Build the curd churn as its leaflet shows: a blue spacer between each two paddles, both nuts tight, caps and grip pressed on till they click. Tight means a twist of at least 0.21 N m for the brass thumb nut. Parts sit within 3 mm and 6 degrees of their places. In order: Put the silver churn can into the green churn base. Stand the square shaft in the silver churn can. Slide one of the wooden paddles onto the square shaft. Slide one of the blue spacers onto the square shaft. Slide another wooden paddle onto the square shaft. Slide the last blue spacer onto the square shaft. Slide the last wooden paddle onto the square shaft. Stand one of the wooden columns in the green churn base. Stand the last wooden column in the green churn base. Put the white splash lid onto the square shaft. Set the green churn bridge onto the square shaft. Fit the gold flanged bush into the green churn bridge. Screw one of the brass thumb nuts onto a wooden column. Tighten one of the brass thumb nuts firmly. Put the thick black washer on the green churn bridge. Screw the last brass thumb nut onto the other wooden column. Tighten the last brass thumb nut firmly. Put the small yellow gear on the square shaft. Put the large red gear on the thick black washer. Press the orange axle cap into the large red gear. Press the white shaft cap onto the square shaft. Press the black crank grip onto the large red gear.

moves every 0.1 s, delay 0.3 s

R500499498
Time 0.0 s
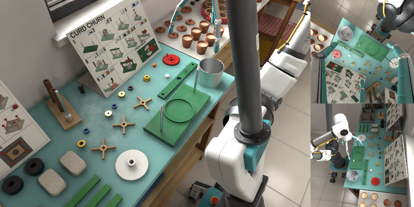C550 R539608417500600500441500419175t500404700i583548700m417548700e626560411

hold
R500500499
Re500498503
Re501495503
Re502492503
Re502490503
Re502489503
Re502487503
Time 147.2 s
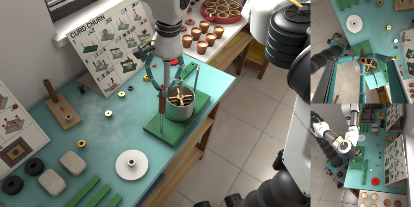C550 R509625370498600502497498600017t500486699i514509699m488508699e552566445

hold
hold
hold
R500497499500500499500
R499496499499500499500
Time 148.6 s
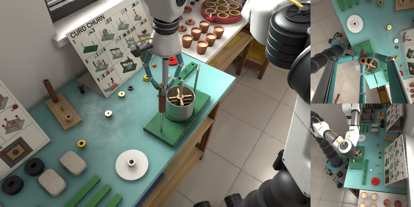C550 R508624369499600501498499600017t500487699i514509699m488508699e551566444

hold
hold
R501498499
R501496500
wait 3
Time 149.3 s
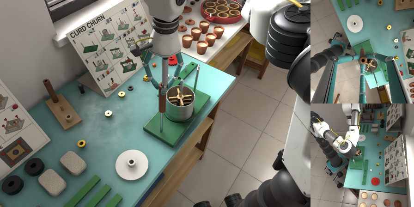C550 R508623370500600501497499600017t500486699i514509699m488508699e551566445

hold
R502499499500500501500
hold
hold
hold
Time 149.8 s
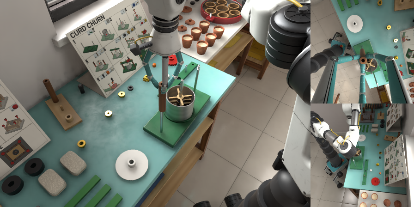C550 R508623370500600501497499600017t500486699i514509699m488508699e551566445

R501499498
hold
hold
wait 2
R501500499t501509497i479490492m516495494
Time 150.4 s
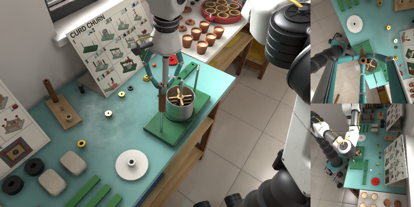C550 R508623370499600501497499600017t500486699i514509699m488508699e551565445

R501502500
R501503500
R501504500
R501505499
R501505499
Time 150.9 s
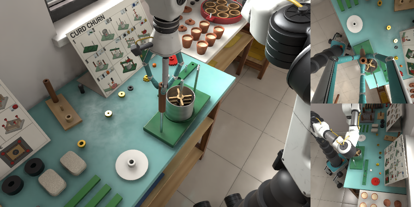C550 R508624370499600501497499600017t500486699i514509699m488508699e552565445

hold
R502501499
hold
hold
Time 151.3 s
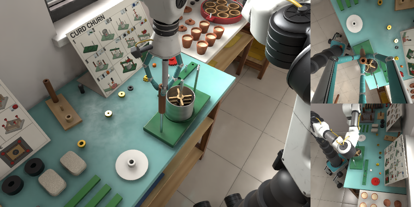C550 R508626370499600501497499600017t500486699i514509699m488508699e552565445

hold
R501510498
R501521498
R501532499
R501538499
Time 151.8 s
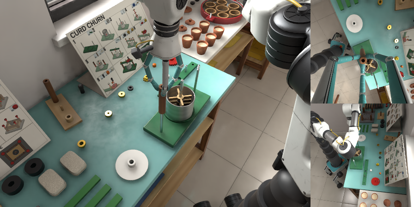C550 R508626370499600501497499600017t500486699i514509699m488508699e553565445

R502541499t501509497i480488491
R502543499
R502543499
R502542499
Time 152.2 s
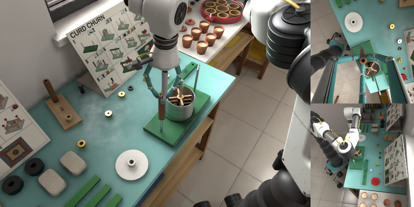C550 R508638370499600501497499600017t500486699i514509699m488508699e553566445

R502536499
R502529499
R502518499
hold
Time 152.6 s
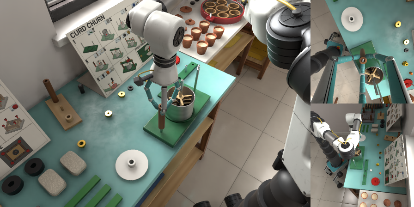C550 R508652370499600501498499600017t500486699i514509699m488508699e552567445

R501502498
hold
hold
R501499499
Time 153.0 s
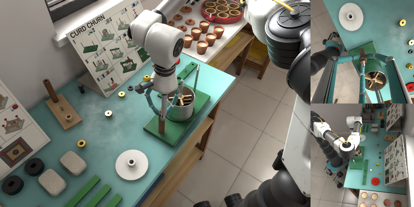C550 R508656370499600501498499600017t500486699i514509699m488508699e552568445

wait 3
R501500499
hold
hold
Rt501505499i489495497m508497498
Rt500499500i500500501m500500501
Ri501500500m499501500
Rt500498500i501500500m499501500
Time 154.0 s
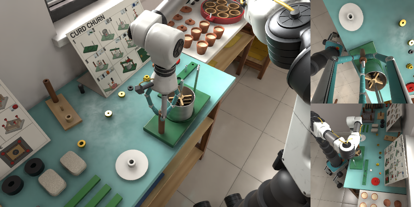C550 R508656370499600501497499600017t500486699i514509699m488508699e552568445

Rt500498500i501501499m499501499
Rt500497500i502501500m498501500
Rt500494500i504502500m495502500
Rm495502500
Rt500496500
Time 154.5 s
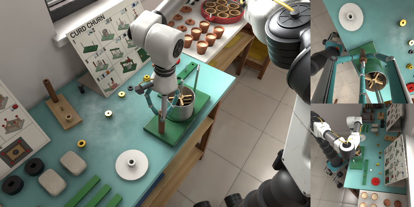C550 R508657370499600501497499600023t500483699i517510699m485509699e552568445

hold
R501491499
R501479499
R501466499
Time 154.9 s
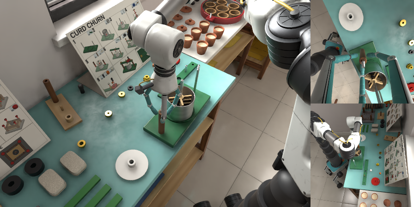C550 R508657370499600501497499600033t500477699i520512700m481512699e552568445

R501457499
R497457501
R491463503501498500500
R478473508501496501500
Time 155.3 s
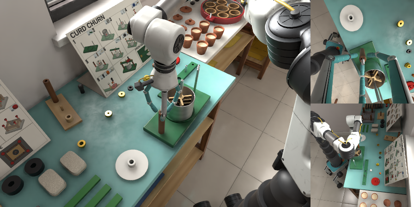C550 R508650370499600501497499600034t500477699i520512700m480512699e553566445

R462482513501493501500
R449490518502491501500m499500500
R441496521502489502500
R437500522502489502500
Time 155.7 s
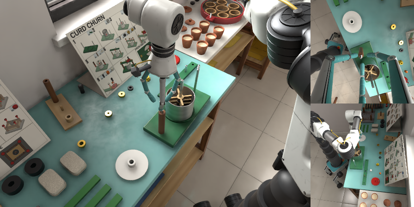C550 R504639372498600501495498600034t500477699i520512700m480512699e552566445

R435503523502489502500
R435504523502490502500
R434505524502490502500
R435505524503490503500t500499500i501500500e473508489
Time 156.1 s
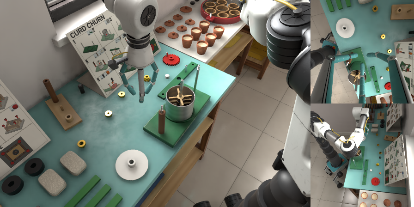C550 R485638379497600503484497599034t500477699i520512700m479512699e545569443

R435505524503490503500
R435505524503490503500
R435505523503490502500
R435505523503490502500
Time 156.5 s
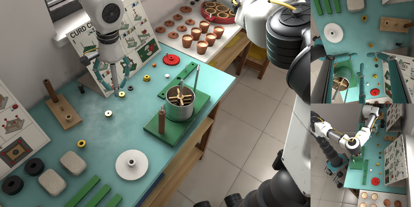C550 R464640387495600504473495596035t500476699i521512700m479512699e535573439

R435505523503490502500
R435505523503490502500t500499500i501501500m499501500
R435505524503489503500
R435506523503489503500
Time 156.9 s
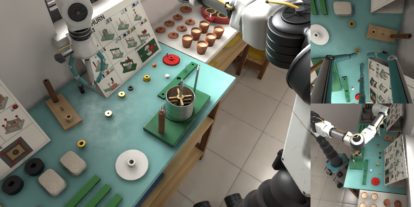C550 R445642394494600505464493593035t500476699i521512700m479512699e527575434

R435506523503489503500
R436507523503489502500
R437509522503489502500
R447512519503490502500
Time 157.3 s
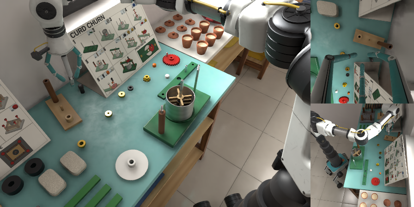C550 R421645402492599507452490587038t500475699i522513700m478513699e511578422

R461515514503493502500
R476514509503495502500
hold
hold
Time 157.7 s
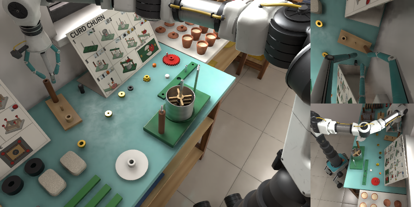C550 R402648409490599508443488581038t500475699i522513700m478513699e498578408

hold
hold
hold
hold
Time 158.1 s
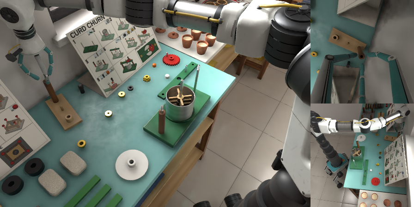C550 R397651411489599509440486579038t500475699i522513700m478513699e496578404

hold
hold
R502497498
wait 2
R503505498500500501500
R503512498500500502500
R503516498
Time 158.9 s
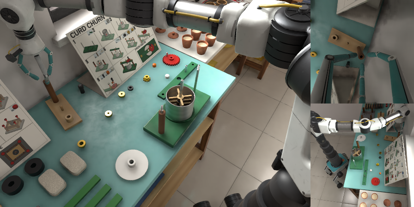C550 R397651411489599509440485579038t500475699i522513700m478513699e496578404

R503515499
R502509499
hold
hold
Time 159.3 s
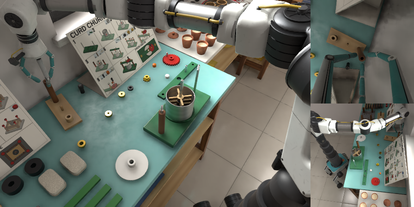C550 R397656411487599510440485579038t500475699i522513700m478513699e497580406

Rt500502500i497498500m502499500
Rt500504500i495497500m504498500
Rm504498500
Rt500504500i495497500m504498500
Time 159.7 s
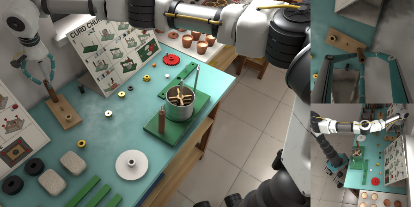C550 R397657411487599509440485579038t500475699i522513700m478513699e497581406

Rt500504500i495497500m504498500
Rt500504500i495497500m504498500
Rt500504501i495497500m504498501
Rt500499500i499499499m500499500
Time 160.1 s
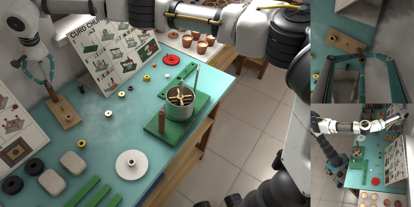C550 R397657411487599509440485579025t500480699i516509700m483510699e497581406

Rt500504498i493496497m507496497
R502499499t500510496i487493494m514492494
Rt500514495i483491493m518490493
Rt500512496m517490493
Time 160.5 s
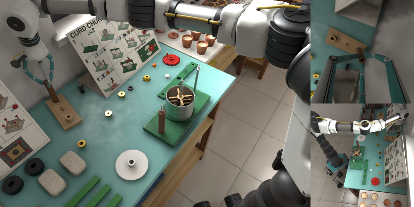C550 R397657411487599509440485579020t500482699i513507699m485508700e497581406

hold
hold
R502484498i483492494
R503471498
R505462499
